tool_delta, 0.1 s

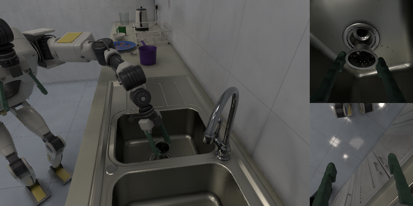R -505 375 588, -7 100 6, 61 -1 79, 124. L 20 615 554, 35 91 -22, 54 0 84, 73. Camera 1356, -1 57 82, 100 2 0

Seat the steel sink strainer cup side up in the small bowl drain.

R500500500 L500500500500500500495
